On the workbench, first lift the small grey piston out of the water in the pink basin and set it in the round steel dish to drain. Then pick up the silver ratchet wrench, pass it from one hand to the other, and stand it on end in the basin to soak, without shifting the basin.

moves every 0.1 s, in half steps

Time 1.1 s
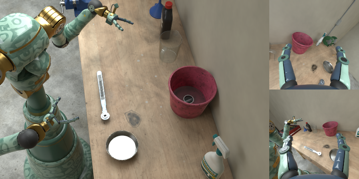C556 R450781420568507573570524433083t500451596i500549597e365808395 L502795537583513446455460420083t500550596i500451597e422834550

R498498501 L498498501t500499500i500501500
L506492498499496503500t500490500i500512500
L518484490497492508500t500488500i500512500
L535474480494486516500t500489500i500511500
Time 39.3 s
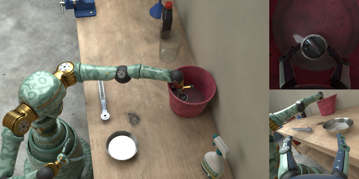C556 R450864420568507573570524433083t500450596i500549597e368895393 L573881499530595497489501401049t500530597i500471597e498847509

Lt500490499i500519497
Lt500483497i500525493
L496496500499500498500t500483497i500523494
L500486500498502494500t500481496i500524493e500490509
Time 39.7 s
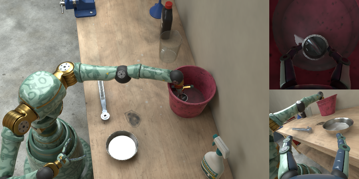C556 R450864420568507573570524433083t500450596i500549597e368895393 L573881499530595497489501401044t500530596i500474597e498847509

L504470500497502488500e497478519
L503454501498500486500e498472525
L500440500498500486500t500482497e495472519
L496422500497500484500e494466520
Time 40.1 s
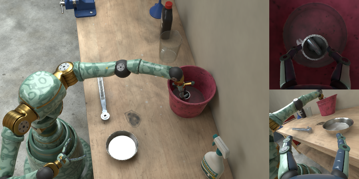C556 R450864420568507573570524433083t500450596i500549597e368895393 L575872499539592495488500401044t500529596i500474597e497841514

L492408501497500484500e488464518
L486402504497500484500e486458519
L482402503497500484500
L479402502499500483500
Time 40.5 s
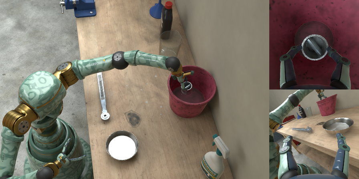C556 R450864420568507573570524433083t500450596i500549597e368895393 L574853499549587494488499401044t500529596i500474597e494832520

L478404501499500483500
L468412488500506485500
L453424472500510491500
L435454452502518499500
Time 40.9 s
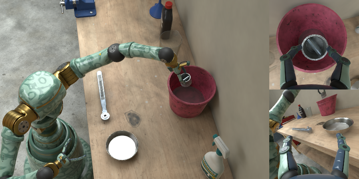C556 R450864420568507573570524433083t500450596i500549597e368895393 L568834496558581491484501401044t500529596i500474597e489824524

L424484435505524507500
L421502428504528509500
L419506424505528511500e488484503
L418512427505526511500
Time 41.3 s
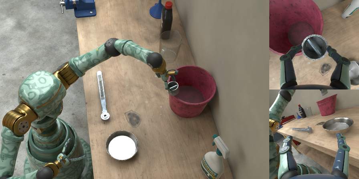C556 R450864420568507573570524433083t500450596i500549597e368895393 L552833481551585484466503406044t500529596i500474597e486820528

L419518428505526511500
L420524430504524509500
L422530431506524508500
L423538433504522509500
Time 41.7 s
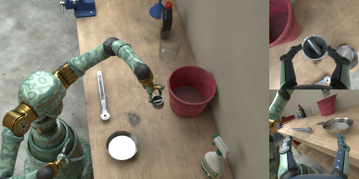C556 R450864420568507573570524433083t500450596i500549597e368895393 L535838466541589479449503414044t500529596i500474597e486819527

L424542435504522509500
L423544438504520509500e501496471
L423546438504520509500e500494465
L425546437503520507500
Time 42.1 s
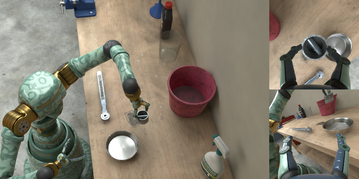C556 R450864420568507573570524433083t500450596i500549597e368895393 L519848452532592477437502423044t500529596i500474597e486818522

L426546436503520507500
L429546442503520507500
L433544446503518507500
L449544459502514506500
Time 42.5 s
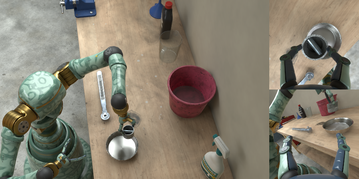C556 R450864420568507573570524433083t500450596i500549597e368895393 L504858439524594475426501433044t500529596i500474597e487819513

L463548470502510504500
L475550483502506504500e505512476
L485552491501504502500e505512482
L492552497
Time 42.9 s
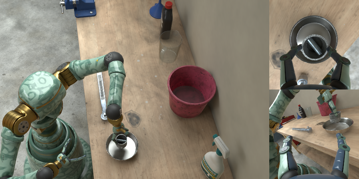C556 R450864420568507573570524433083t500450596i500549597e368895393 L498869434520595475423500437044t500529596i500474597e488821507

L496550502
L499540503
L499528503
L499514503
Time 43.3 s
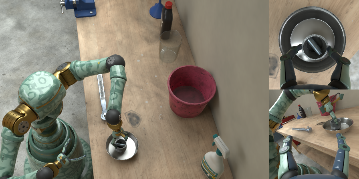C556 R450864420568507573570524433083t500450596i500549597e368895393 L498878433520595475423500437044t500529596i500474597e490824506

hold
hold
Lt500491499i500513498
Lt500499500i500500501
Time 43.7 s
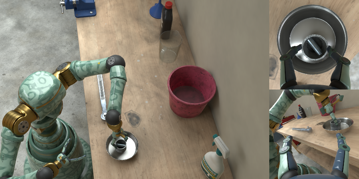C556 R450864420568507573570524433083t500450596i500549597e368895393 L498879433520595475423500437044t500529596i500474597e490824506

Lt500502500i500498500
L499500503t500504500i500496500
Lt500510500i500489500
Li500490500
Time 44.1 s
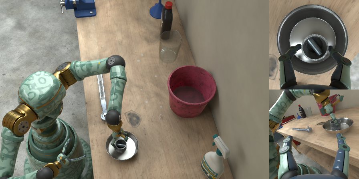C556 R450864420568507573570524433083t500450596i500549597e368895393 L498879433520595475423500437055t500535596i500469597e490825506

Lt500504500i500493500
hold
hold
Lt500499500
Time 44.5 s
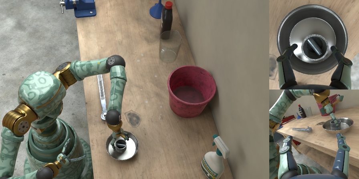C556 R450864420568507573570524433083t500450596i500549597e368895393 L498879433520595475423500437066t500539596i500462597e490825506

hold
hold
hold
hold
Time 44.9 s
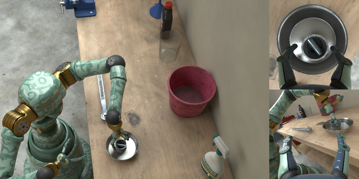C556 R450864420568507573570524433083t500450596i500549597e368895393 L498879433520595475423500437065t500538596i500462597e490825506

hold
L503498503
hold
hold
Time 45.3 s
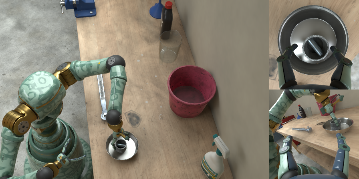C556 R450864420568507573570524433083t500450596i500549597e368895393 L498879434520595475423500437065t500538596i500462597e490825506

L501500502
hold
hold
R499496503 L499496503
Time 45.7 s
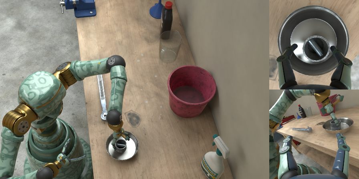C556 R450864420568507573570524433083t500450596i500549597e368895393 L499879433520595475423500437065t500538596i500462597e490825506

R499488503e504492500 L497486503e507506501
R497472503e503478503 L497470503e512504503
R497458503e503464503 L499458503e512496503
R497448503e506456499 L499448503e510490502
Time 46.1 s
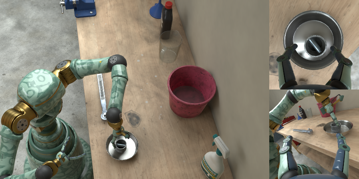C556 R450859420568507573570524433083t500450596i500549597e368891393 L498873434520595475423500437065t500538596i500462597e491824507

R499448503e506456499 L499448503e506486499
R499452503e507456501 L499452503e504480498
R499456503e503458503 L499456503e502478499
R499456503e503460503 L498456501e501478497
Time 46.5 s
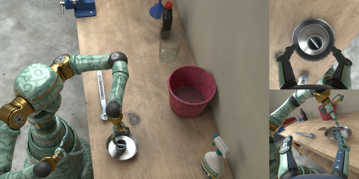C556 R450848420568507573570524433083t500450596i500549597e369881393 L498863434520595475423500437065t500538596i500462597e492820508

R498460501e504462505 L499460503e501478497
R498458501e503460503 L499460503e501480497
R501458502e503460503 L499460503e501482497
R501460502e504460505 L498462501e503482497
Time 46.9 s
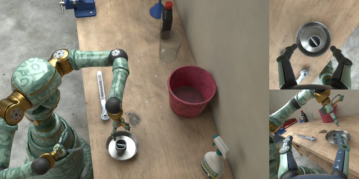C556 R450839420568507573570525433083t500450596i500549597e369873394 L498855434520595475423500437065t500538596i500462597e493815508

R499470503e500464509 L499470503e503486497
R499484503 L499484503e504502498
Le503510497
hold
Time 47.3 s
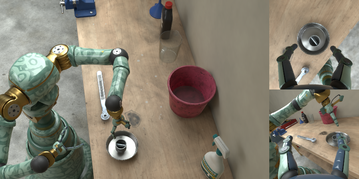C556 R450836420568507573570525433083t500450596i500549597e369868395 L498851434520595475423500437065t500538596i500462597e493815507

hold
hold
R503504523496494500500t500505500i500492500 L504484520497498497500t500492500i500507500
R509512546489486500500t500512500i500488500 L510468539492496492500t500498500i500503500
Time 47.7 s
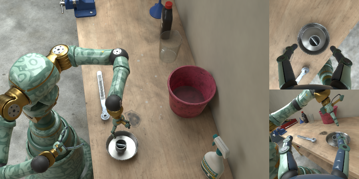C556 R450836421567508574571524434083t500452597i500547597e369868395 L499850435521594475423500436062t500536596i500463597e493814509

R517520573484480498500t500512500i500489500 L515452559488494488500t500493500i500512500
R519526590480474498500t500510499i500490499 L518442573487494484500t500499500i500504500
R521530600478470499500t500506500i500496500 L522434582484492483500i500504500
R522532602476470500500t500505500i500496500 L523432584483490481500t500499500
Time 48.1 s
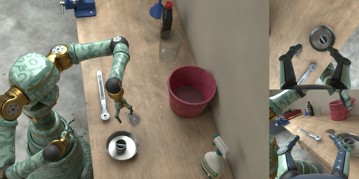C556 R454842439553518583582515445057t500466596i500534597e380870396 L503838449532589467426501433051t500532597i500471597e493812525

R523532603476470500500t500499501i500494500 L521432584483490481500t500498500
R523530603478470499500t500508501i500478497 L521432584483492481500t500496500
R523530603478470499500t500501500i500498500 L523430584483492481500t500495500i500509499
R522532602478470499500t500502499i500504500 L522432582484490483500t500498500i500501500
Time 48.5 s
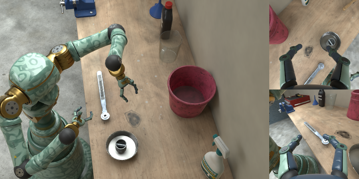C556 R459849461533532589593506463040t500471597i500521596e398871400 L509824466546578459431502428045t500529596i500473597e488812543

R522532602476470500500 L522432582484490483500t500495500i500509499
R522532602476470500500 L521432583483490481500t500501500i500496500
R522530602478470499500 L520432581483492481500i500496500
R522530602478470499500 L519434579484492483500
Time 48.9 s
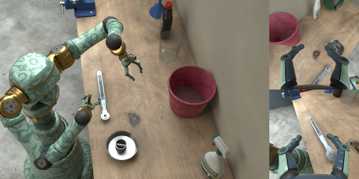C556 R465857483514547587599501484049t500470596i500530597e417869411 L514810484559566453437502423042t500527597i500474597e482815557

R522530602477470497500 L518440571487492484500
R521530598478470499500 L515448559487492486500
R519526588480474500500 L511458545491494489500
R515522574482478499500 L508468534492496492500
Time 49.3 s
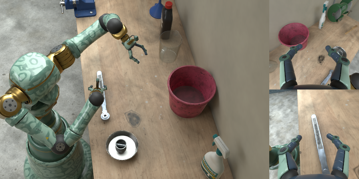C556 R469864503496561579600500505049t500470596i500530597e432863426 L518799497567555451441500419046t500528596i500472597e477817563

R510518559486482497500 L502482519496498495500
R507512545490488498500
R502506525496494500500
hold
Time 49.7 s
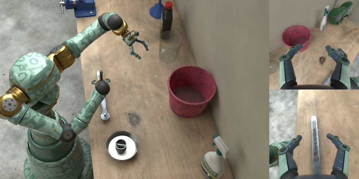C556 R472867513489567573599500515049t500470596i500530597e438859436 L519797500569553450442500419046t500528596i500472597e476817564

L497498497
hold
hold
hold
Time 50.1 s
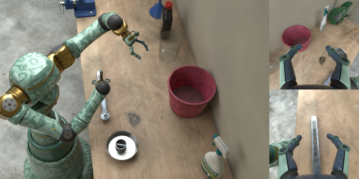C556 R472867513489567573599500515049t500470596i500530597e438859436 L519797499569553450442500419046t500528596i500472597e477817564

L495498498
R495496498
L495498498
hold
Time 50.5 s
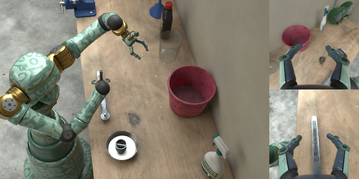C556 R471867513489567573599500515049t500470596i500530597e438859436 L519797499569553451442500419046t500528596i500472597e477817564

hold
R496520506t500504500i500496500
R496542511t500507499i500488499
R496560515t500503500i500497500
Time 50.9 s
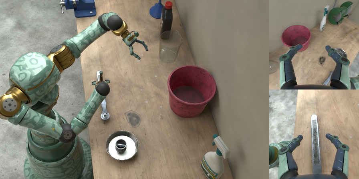C556 R471871514489567573599500515042t500473596i500526597e437861437 L519797499569553450442500419046t500528596i500472597e477817564

R494568516499498498500t500509499i500486498
R495564513t500498500i500503500
R495554509
R497542503
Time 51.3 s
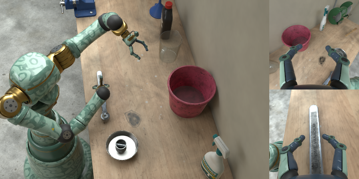C556 R471885517489567573599500516037t500475596i500523596e434867439 L519797499569553451442500419046t500528596i500472597e477817564

R496530502
R497516499
R497504499
hold
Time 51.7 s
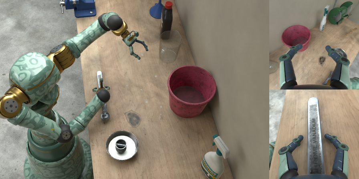C556 R471889517489567573599500516042t500473596i500526596e432869440 L519797499569553450442500419046t500528596i500472597e477817564

Rt500505500i500495500
hold
Rt500505500
Rt500505500i500495500
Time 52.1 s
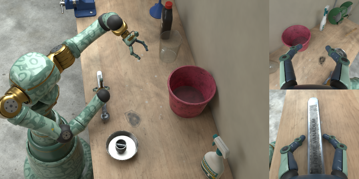C556 R471889517489567573599500516033t500478596i500522596e432869440 L519797499569553450442500419046t500528596i500472597e477817564

Rt500504500
Rt500504500i500496500
Rt500504500i500501500
Rt500504500
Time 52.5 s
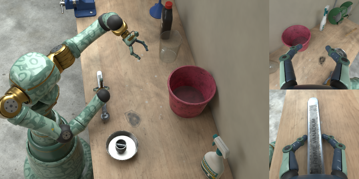C556 R471889517489567573599500516027t500482596i500520597e433869440 L519797499569553451442500419046t500528596i500472597e477817564

Rt500505499i500491498
Rt500515494i500475491
Rt500523487i500465480
Rt500525485i500464477
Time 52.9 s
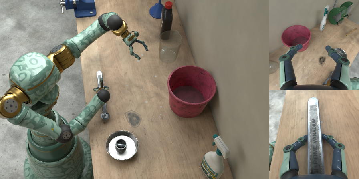C556 R471889517489567573599500516023t500484596i500518596e433869440 L519797499569553450442500419046t500528596i500472597e477817564

Rt500526485i500464477
Rt500525486
hold
hold
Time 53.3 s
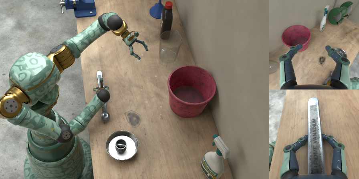C556 R471889517489567573599500516022t500485595i500518596e432869440 L519797499569553451442500419046t500528596i500472597e477817564

R498476496505500502500
R499452492512500503500
R500428485517500504500
R503412477520504502500
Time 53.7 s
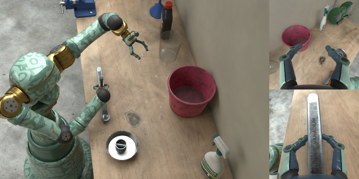C556 R471880516487561578599500516022t500485595i500518596e433868438 L519797499569553450442500419046t500528596i500472597e477817564

R515406469522512501500
R528412464522522501500
R537424460522530501500
R536434456520532500500
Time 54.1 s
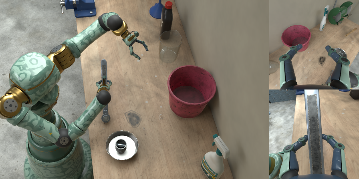C556 R477862509499548588600500501022t500485595i500518596e433866433 L519797499569553450442500419046t500528596i500472597e477817564

R531444452517534499500
R526448449516536497500
R520454446515536495500
R513456440515534495500
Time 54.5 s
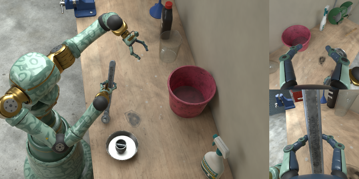C556 R484851498523536590597500476022t500485595i500518596e430867426 L519797499569553450442500419046t500528596i500472597e477817564

R505462437515534495500
R496466436515536494500
R488470438515536494500
R482474438514534492500
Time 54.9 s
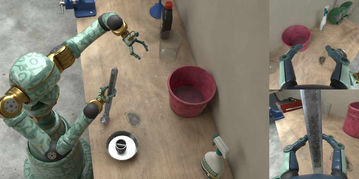C556 R485844484547525585588500452022t500485595i500518596e422870418 L519797499569553450442500419046t500528596i500472597e477817564

R476478439514534492500
R476478440511536491500 L495496498
R496462441508536492500 L489490485499508498500
R525444441505534496500 L485484470498516496500
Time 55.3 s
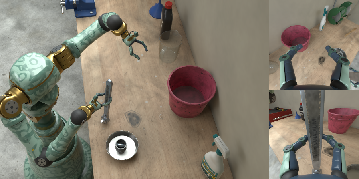C556 R482839471568515571572500431022t500485595i500518596e414874414 L518796498568553449440500420046t500528596i500472597e477817563

R546432441504532498500 L480478454497526497500
R556430443502530499500 L475472441497532497500e512476477
R554430448499528498500e544446490 L469468435497536497500
R549436453500526500500 L467466434496538495500
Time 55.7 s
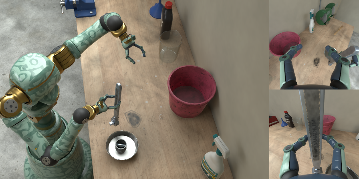C556 R494825459583513555555500417022t500485595i500518596e422865412 L514791486556550434424500435046t500528596i500472597e479812559

R542444460500522500500 L463468429496538495500
R534454468500518500500 L460470428497534497500
R524464474499512498500 L451476432497526499500
R515474480500510500500 L444484441497518499500
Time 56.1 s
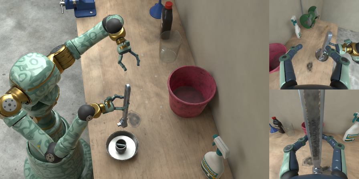C556 R502816451589513543544500410022t500485595i500518596e427857412 L506785471540547421411500455046t500528596i500472597e483807551

R507484491 L448492455
Rt500524487i500464476 L459496470
L474498485
hold
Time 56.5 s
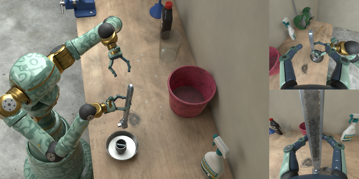C556 R504814450590514541541501409022t500485595i500518596e428855412 L497784464537547420409500458046t500528596i500472597e484804547

hold
hold
L506508480
L516520462t500495500i500505500
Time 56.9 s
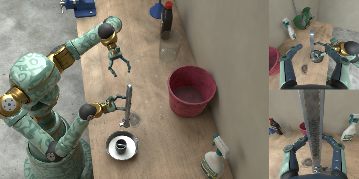C556 R504814450590514541541501409022t500485595i500518596e428855412 L498785463537547420409500458046t500528596i500472597e485804546

L523526453502502499500
L523526453t500495500i500505500
L517522460t500496500i500505500
L511516469t500493499i500511498
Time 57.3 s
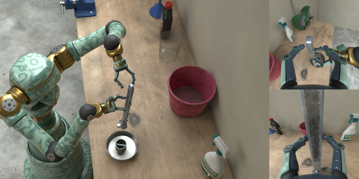C556 R504814450590514541541501409022t500485595i500518596e428855412 L503790453536547420409500459035t500523597i500477597e487805540

L502508484t500498500i500503500
L498502494
hold
Lt500495500i500505500
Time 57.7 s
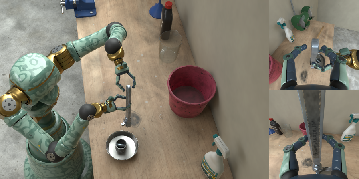C556 R504814450590514541541501409022t500485595i500518596e428855412 L504792451536547420409500459029t500520596i500481597e488805539

Li500505500
Lt500495500i500505500
Lt500495500i500501500
Lt500495500
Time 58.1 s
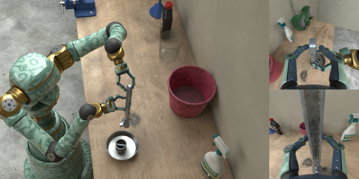C556 R504814450590514541541501409022t500485595i500518596e428855412 L504792451536547420409500459018t500514596i500485597e488805539

Lt500495500
Lt500495500
Lt500495500
Lt500495500
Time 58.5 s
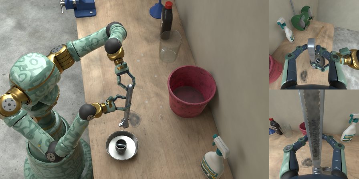C556 R504814450590514541541501409022t500485595i500518596e428855412 L504792451536547420409500459013t500507596i500483597e488805539

Lt500495500
Lt500495498i500508498
Lt500487492i500524489
Lt500480484i500535477
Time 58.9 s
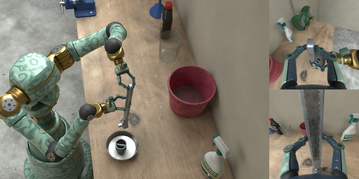C556 R504814450590514541541501409022t500485595i500518596e428855412 L504792451536547420409500459008t500504596i500485597e488805539

Lt500478482i500535474
Lt500477482i500535475
Lt500478483
hold
